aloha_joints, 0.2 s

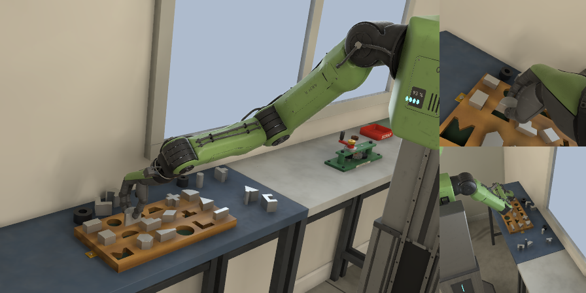R joints 1 40 84 -78 95, 426 -539 94, 14 -5 -99, 0 -100 5, 17, tips 15 30 124, 23 62 125, 6 62 125, -11 43 56. Torso joints 888. Camera 1190 453 786, -68 -64 -37, -71 69 12
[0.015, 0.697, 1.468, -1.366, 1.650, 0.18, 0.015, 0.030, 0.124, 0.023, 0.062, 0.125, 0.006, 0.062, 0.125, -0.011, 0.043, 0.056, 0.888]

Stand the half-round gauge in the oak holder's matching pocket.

[0.013, 0.688, 1.434, -1.322, 1.669, 0.03, 0.018, 0.058, 0.113, 0.021, 0.047, 0.119, 0.006, 0.050, 0.120, -0.010, 0.043, 0.056, 0.888]
